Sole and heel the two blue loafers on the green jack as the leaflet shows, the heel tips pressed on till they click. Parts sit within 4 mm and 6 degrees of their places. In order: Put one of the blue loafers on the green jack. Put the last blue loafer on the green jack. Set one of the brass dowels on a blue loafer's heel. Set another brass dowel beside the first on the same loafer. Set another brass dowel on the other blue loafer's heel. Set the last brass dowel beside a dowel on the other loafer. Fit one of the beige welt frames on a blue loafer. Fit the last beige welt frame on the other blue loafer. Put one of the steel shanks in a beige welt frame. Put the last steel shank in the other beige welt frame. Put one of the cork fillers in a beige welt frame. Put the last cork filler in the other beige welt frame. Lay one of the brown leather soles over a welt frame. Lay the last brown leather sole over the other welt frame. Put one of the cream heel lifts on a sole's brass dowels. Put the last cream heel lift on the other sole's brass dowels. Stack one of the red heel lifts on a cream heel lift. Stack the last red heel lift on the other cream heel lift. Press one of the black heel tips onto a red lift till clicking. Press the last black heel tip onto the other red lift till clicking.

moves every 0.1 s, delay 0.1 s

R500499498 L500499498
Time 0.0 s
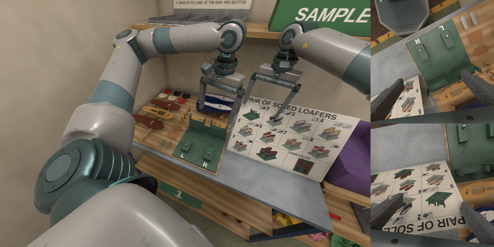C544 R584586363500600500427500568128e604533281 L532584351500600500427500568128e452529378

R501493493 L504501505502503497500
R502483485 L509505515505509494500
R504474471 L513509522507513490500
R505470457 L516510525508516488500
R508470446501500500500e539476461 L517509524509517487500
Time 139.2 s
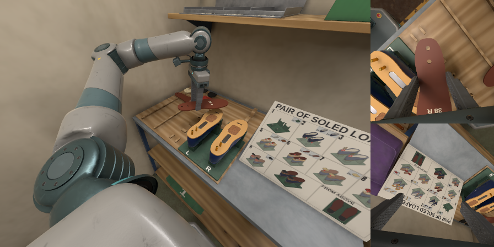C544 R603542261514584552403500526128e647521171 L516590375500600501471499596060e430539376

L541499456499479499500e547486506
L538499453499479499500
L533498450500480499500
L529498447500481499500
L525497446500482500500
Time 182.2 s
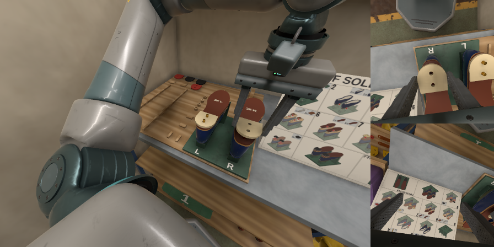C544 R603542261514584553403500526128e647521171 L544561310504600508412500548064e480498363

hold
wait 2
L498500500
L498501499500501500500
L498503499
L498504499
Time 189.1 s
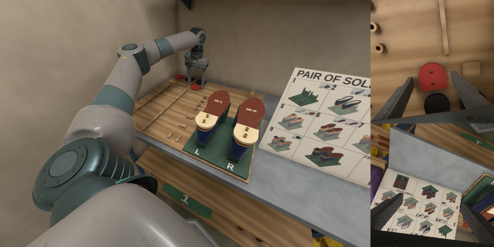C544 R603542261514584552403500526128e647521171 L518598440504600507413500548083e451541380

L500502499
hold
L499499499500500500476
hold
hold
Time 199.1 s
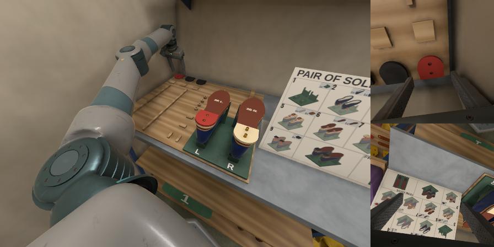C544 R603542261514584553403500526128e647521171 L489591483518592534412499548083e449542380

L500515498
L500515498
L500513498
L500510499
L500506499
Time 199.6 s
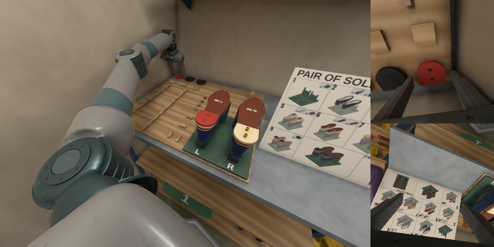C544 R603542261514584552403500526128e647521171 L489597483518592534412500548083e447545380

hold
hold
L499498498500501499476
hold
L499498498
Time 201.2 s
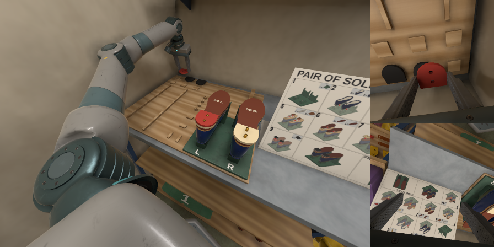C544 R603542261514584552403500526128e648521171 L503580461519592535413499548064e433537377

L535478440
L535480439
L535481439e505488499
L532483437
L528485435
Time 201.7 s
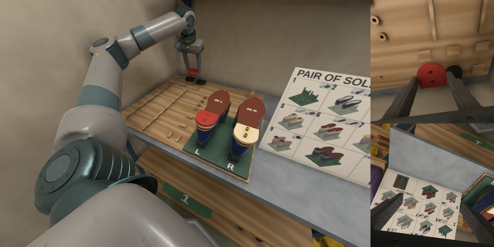C544 R603542261514584552403500526128e647521171 L517571437519592535413500548064e432533376

L523487432
L518489430
L514490429
L513491429e506486498
L513491430499500500500e510485499
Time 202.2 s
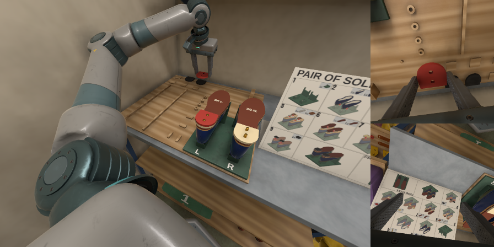C544 R603542261514584552403500526128e647521171 L526566409519592535413500548064e432530375

L513491429e514483499
L513490429
L513490429
L512490429
L512491429
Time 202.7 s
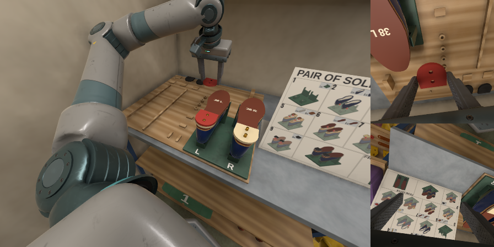C544 R603542261514584552403500526128e647521171 L531563382519592535412500548064e437524375

L513491429e535472496
L513491429e539469493
L513491429e543466490
L513492429
L514492429
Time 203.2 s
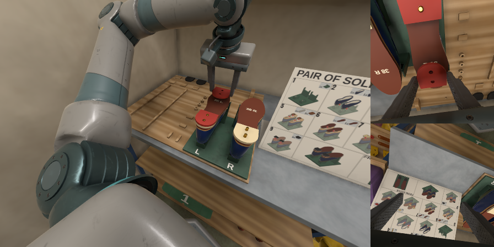C544 R603542261514584552403500526128e647521171 L536559350519592535412500548064e455509372

L513494429
L513495431
L512496435
L510499443
L509502451
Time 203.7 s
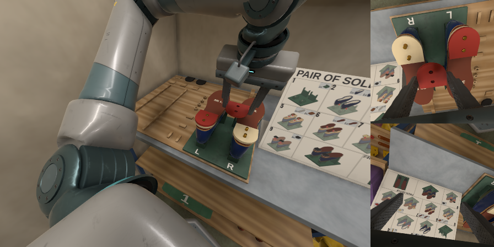C544 R603542261514584552403500526128e647521172 L542558322519592535412500548064e476495362

L506507465
L503510478
L500509490
L499505496
hold
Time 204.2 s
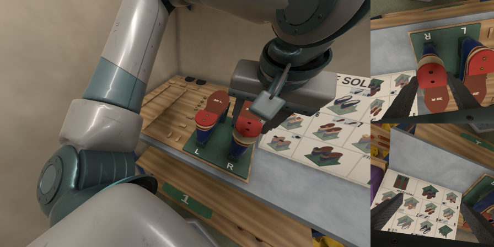C544 R603542261514584553403500526128e647521172 L544561311519592534412500548064e484492358

hold
hold
L499500500
L498502500500499500500
L498503500
L498505500
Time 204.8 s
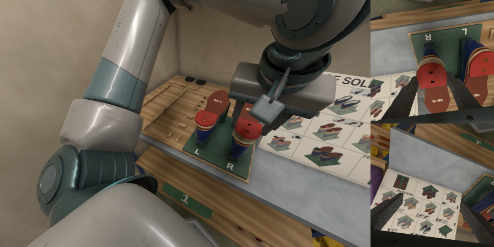C544 R603542261514584553403500526128e647521171 L544561311519592534412500548064e485492358

L499506500
L499507500
L499507500
L499509500
L499499500
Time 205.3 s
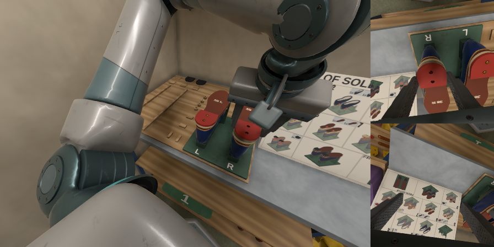C544 R603542261514584553403500526128e647522172 L544563311519592535412500548064e486492358

hold
hold
hold
hold
hold
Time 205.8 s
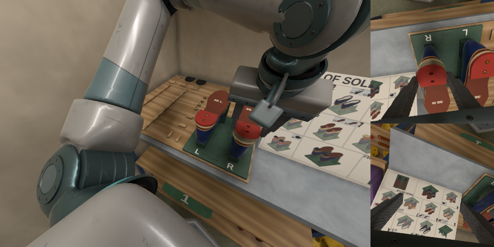C544 R603542261514584553403500526128e647521171 L544562311518592534412500548064e486492358

L498495500
L498492500
hold
L498498500
hold
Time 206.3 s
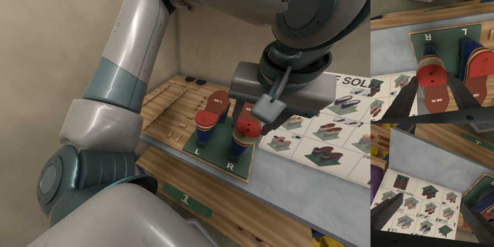C544 R603542261514584553403500526128e647521172 L544561311518592534412500548064e485492358

L499501500
hold
hold
L499499499505500497492
L498498499509500495500
L498497499512500493500
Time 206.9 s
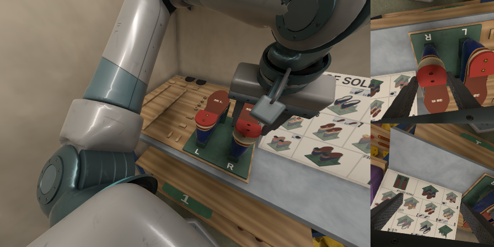C544 R603542261514584553403500526128e647521171 L544561311520591536412500548064e486490356

L498497499512500494500
L498500499509500496500
L499503500
L499503500501500499500
hold
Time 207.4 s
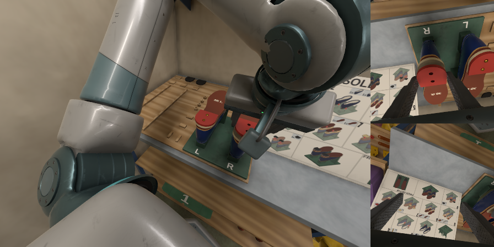C544 R603542261514584553403500526128e647521172 L544561310525584548412499548064e489485351

hold
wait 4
L498500500
hold
hold
L498499501
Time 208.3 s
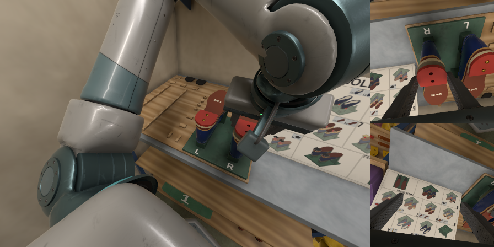C544 R603542261514584553403500526128e647521172 L544562310526584548412500548064e489486352

hold
L498501501
L498503500
L498506500
L498506500
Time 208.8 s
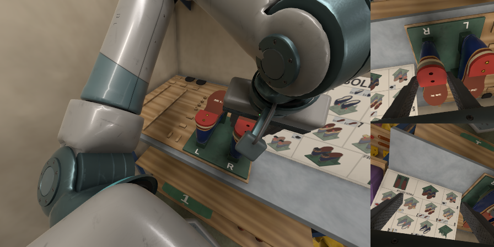C544 R603542261514584553403500526128e647521172 L544563311526584548412500548064e489486352

L498507500
L498506500
hold
L498502500
hold
hold
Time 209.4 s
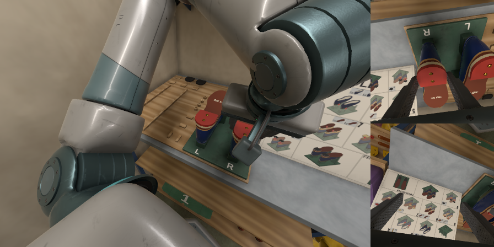C544 R603542261514584553403500526128e647521172 L544565311526584548412500548064e490487352

L499499500500500500500
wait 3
L498500500500500500514
hold
hold
L499499500
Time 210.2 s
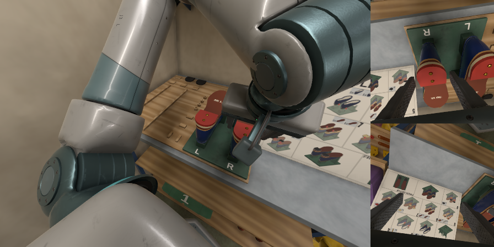C544 R603542261514584553403500526128e647521172 L544565311526584548412500548078e490487352

L499497501
L498491503499500501500
L498483509498500501505
L497481526497500501500
L497483543496500502500
L495490559495500503500
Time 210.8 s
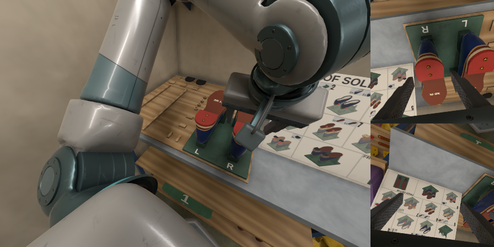C544 R603542261514584553403500526128e647521172 L543560316525585546412500548083e481490358

L495495567495500503500
L495500569494500503500
L495503569494500503500
L494505570494500504500
L494506570494500504500
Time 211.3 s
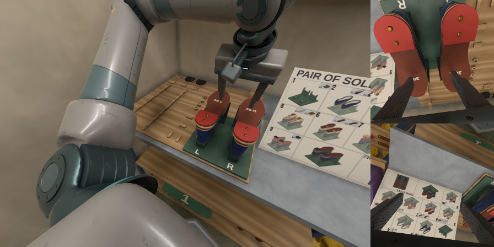C544 R603542261514584553403500526128e647521171 L542559343521591537412500548083e460508371

L493507570494500504500
L493508569494500503500e472528510
L492509569494500503500e478523507
L491510568494500503500
L489513568494500504500
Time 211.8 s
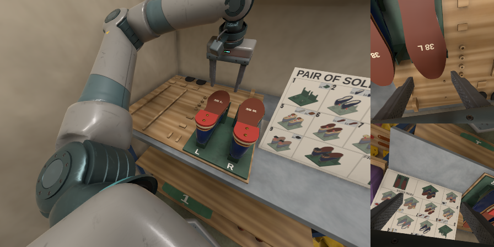C544 R603542261514584553403500526128e647521171 L540562370516595528412500548083e450518375

L488515567494500504500
L488518566494500503500
L488519566495500503500
L489520566495500503500e506513504
L490520566496500503500e513510504
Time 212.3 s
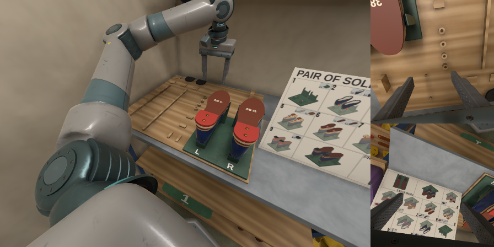C544 R603542261514584553403500526128e647521171 L534570401510598517413500549083e447528377

L492520566497500502500e517509504
L493521566
L493521567
L493522566
L494521564
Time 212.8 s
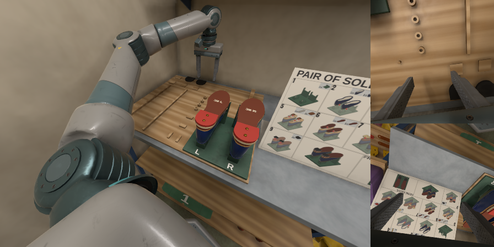C544 R603542261514584553403500526128e647521171 L531578427508599512413501549083e453531379

L495521561
L496520555
L497518546
L499517534
L500515523
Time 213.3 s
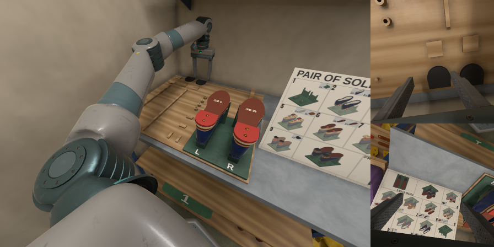C544 R603542261514584552403500526128e647521171 L528587452508599512413501549083e467536380

L501509512
L501504505
hold
hold
hold
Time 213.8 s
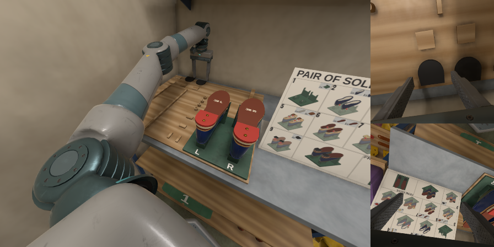C544 R603542260514584553403500526128e647521171 L527592458508599514413500549083e474538379

hold
hold
L501498498
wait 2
L500498498
hold
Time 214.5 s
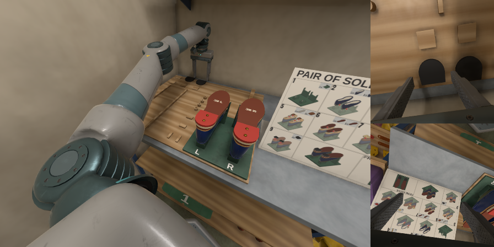C544 R603542260514584553403500526128e647521171 L528592458508599514413500548083e475538379

hold
L499505498
L499511498
L499516498
L499516499
L499513499
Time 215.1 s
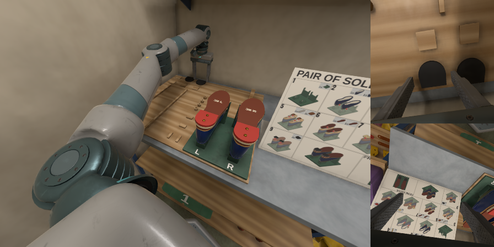C544 R603542261514584553403500526128e647521171 L528596458508599514413500549083e473541380

L499510498
L499506498
hold
hold
L500499499500500500460
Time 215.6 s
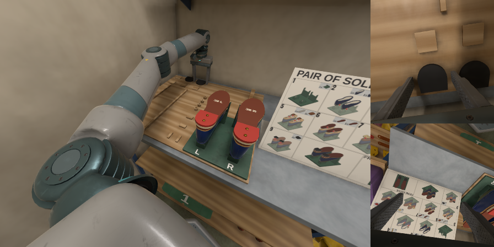C544 R603542260514584553403500526128e647521171 L528599458508599514413500548083e472542380

L500499499500500500460
L500499499500500500460e507497499
L499499499500500500490
L499496498500500500490
L499485494500500500490
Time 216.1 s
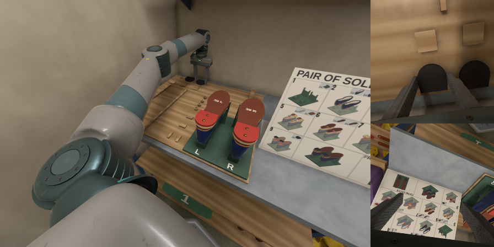C544 R603542261514584553403500526128e647521171 L528599458508599514413500549064e472541380

L499473487
L498463474
L497460461
L496462448
L495465441e458485497
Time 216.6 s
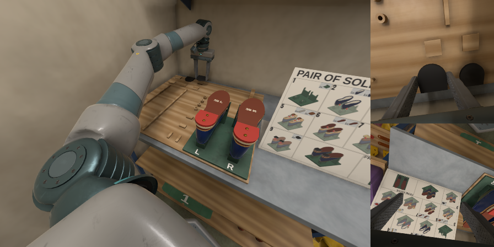C544 R603542260514584553403500526128e647521171 L528587449508599515412499548064e465536380

L495469436e461486496
L495472433e466487495
L495474432
L494475431
L493477431
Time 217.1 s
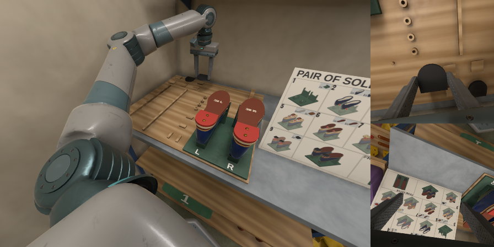C544 R603542261514584552403500526128e647521171 L526574420508599515413500548064e445530378

L492478430
L492480430e483490494
L491482430e485489494
L489484429e487489494
L488486429e489490495
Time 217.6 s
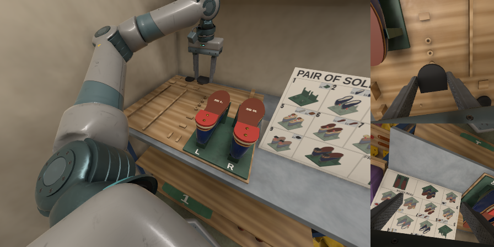C544 R603542261514584552403500526128e647521171 L523567394508599515413500548064e438527376

L488489429499501500500e492490495
L489491429
L491492428
L493492428
L495491427
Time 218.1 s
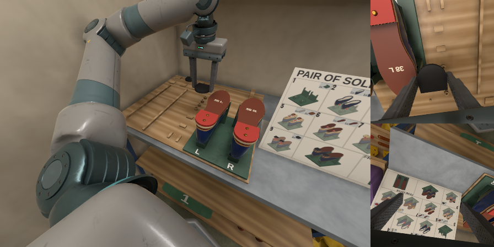C544 R603542261514584552403500526128e647521171 L519563365508598515413500549064e434522373

L496492428e518475495
L497492430e521471493
L498493433e523470492
L498495441e524472492
L499498449e523476493
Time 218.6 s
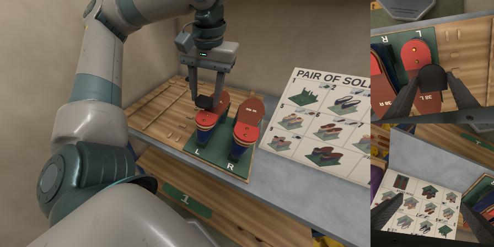C544 R603542261514584552403500526128e647521171 L517559334508599515413500549064e443509370

L499504463e518485495
L499508476e513493498
L499508487
hold
hold
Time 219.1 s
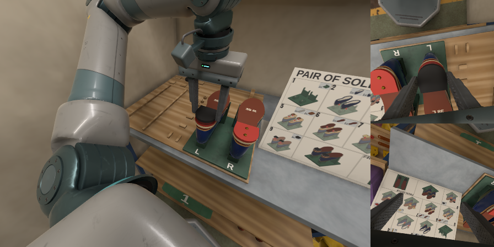C544 R603542261514584553403500526128e647521171 L517562324508599514413500549064e447505369

hold
hold
hold
L500499500
hold
L499500500
L499500500
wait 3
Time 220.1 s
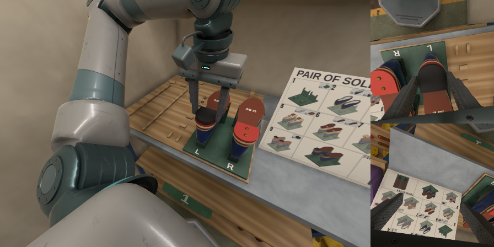C544 R603542261514584553403500526128e647522171 L517562324508599514413500549064e448505369

L499501500
L499502499
L499503499
L499504499
L499506500
L499507500
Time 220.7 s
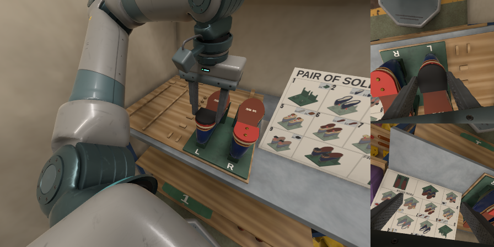C544 R603542261514584553403500526128e647522171 L517563324508599514413500549064e448506370

L498510500
L498512500
L498514500
hold
hold
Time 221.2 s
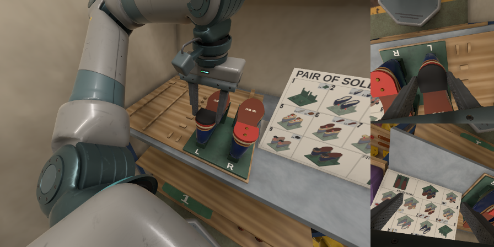C544 R603542261514584553403500526128e648522172 L517564325509598515413500549064e448506370

L498509500
L498504500
L498500500
L498497500
L498496499
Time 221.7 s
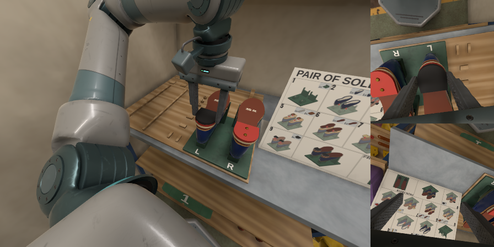C544 R603542261514584553403500526128e647522172 L517564324509599514413501549064e448506370

hold
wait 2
L499498499
L499499499500500500516
hold
hold
